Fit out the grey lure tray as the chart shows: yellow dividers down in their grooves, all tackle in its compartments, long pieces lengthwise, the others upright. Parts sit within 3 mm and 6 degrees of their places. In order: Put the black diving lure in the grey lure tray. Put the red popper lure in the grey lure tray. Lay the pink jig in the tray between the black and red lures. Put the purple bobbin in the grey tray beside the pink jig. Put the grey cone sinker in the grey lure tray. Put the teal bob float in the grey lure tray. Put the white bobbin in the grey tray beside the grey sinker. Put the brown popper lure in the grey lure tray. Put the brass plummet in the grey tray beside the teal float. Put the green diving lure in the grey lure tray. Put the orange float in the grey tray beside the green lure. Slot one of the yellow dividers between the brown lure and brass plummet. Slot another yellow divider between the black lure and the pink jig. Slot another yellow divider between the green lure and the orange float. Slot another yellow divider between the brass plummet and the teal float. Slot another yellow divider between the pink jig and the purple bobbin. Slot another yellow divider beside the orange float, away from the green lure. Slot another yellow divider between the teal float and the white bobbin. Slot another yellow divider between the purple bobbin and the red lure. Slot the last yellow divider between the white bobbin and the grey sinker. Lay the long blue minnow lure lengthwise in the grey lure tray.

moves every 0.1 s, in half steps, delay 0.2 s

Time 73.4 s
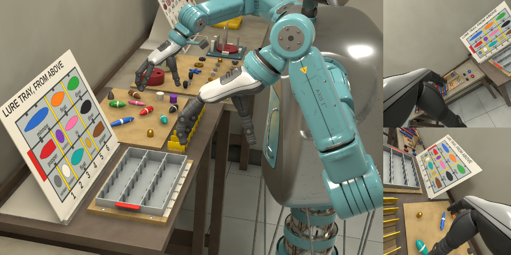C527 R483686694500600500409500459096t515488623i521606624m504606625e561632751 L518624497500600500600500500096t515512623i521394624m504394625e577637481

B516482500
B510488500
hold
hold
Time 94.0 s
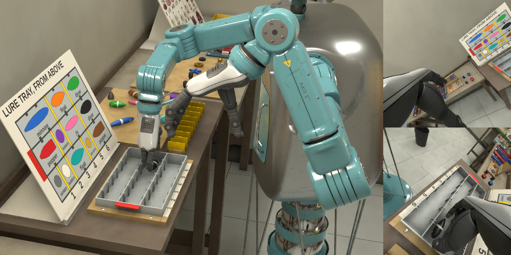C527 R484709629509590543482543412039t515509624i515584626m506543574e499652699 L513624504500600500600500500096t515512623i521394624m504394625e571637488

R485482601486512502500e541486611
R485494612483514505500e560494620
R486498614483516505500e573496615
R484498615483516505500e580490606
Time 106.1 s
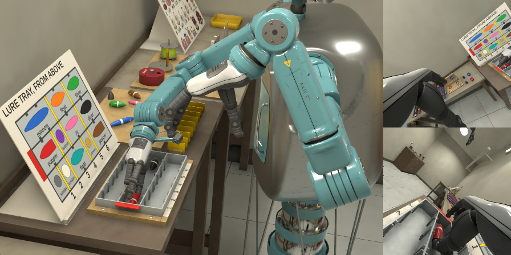C527 R475712585491590457482456412040t515508625i515584625m506544574e509672693 L513624504500600500600500500096t515512623i521394624m504394625e571637488

R500470504t500497500i500504500
R498456520t500495500i500506500
R499448544e491470547
R499462576502496499500e497464572
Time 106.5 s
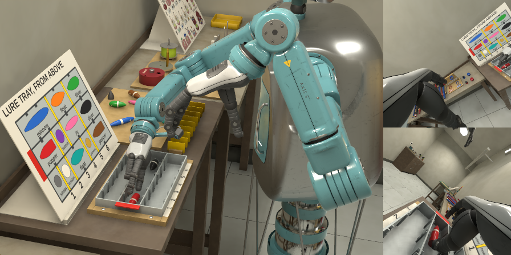C527 R475708586491590457482456412043t515507625i515586625m506544574e509671694 L513624504500600500600500500096t515512623i521394624m504394625e571637488

R498482600502492499500e509468585
R497496609504488498500e522476586
R496500612504488498500e531482580
R498502611504488498500e537486574
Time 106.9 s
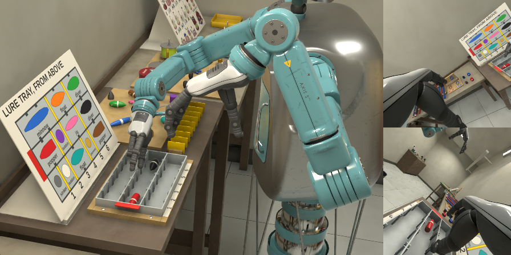C527 R475701604492590458484457411048t516504625i515590625m506544574e509665708 L513624504500600500600500500096t515512623i521394624m504394625e571637488

R497502614504488498500
R497502614506486498500
R496502612506486498500
R496502612504488498500
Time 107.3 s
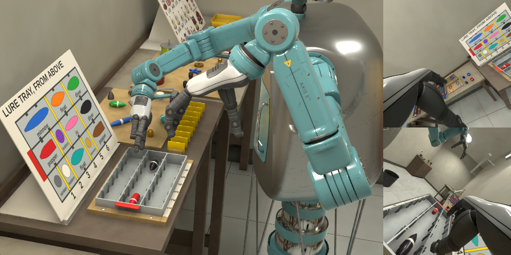C527 R474701627496592460492460409048t516504625i515590625m506544574e516662724 L513624504500600500600500500096t515512623i521394624m504394625e571637488

R497502614504488498500
R497502614504488498500e529478540
R496502612506488500500
R496502612506488500500
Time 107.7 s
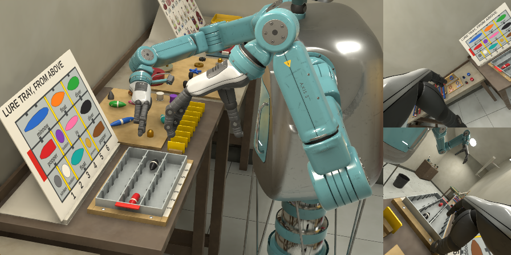C527 R474701651500593463500463407048t516504625i515590625m506544574e525660735 L513624504500600500600500500096t515512623i521394624m504394625e571637488

R498502611504488498500
R497502614504488498500
R497502614506488500500
R496502612506488500500e502480510
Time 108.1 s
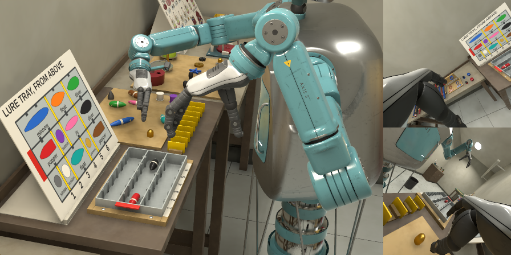C527 R473701675503594465508465407048t516504625i515590625m506544574e530655741 L513624504500600500600500500096t515512623i521394624m504394625e571637488

R496502612504488500500e496480506
R496502612504488500500
R497504609506488500500
R497508594
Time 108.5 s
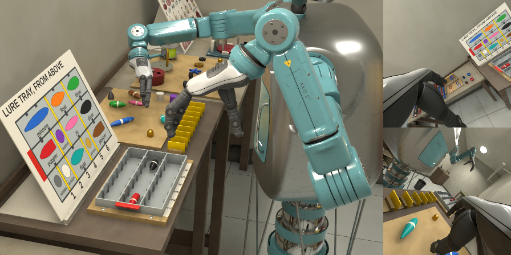C527 R473701699505595468516468407048t516504625i515590625m506544574e531652744 L513624504500600500600500500096t515512623i521394624m504394625e571637488

R499510576504494498500
R499512550
R498512527
R499510509
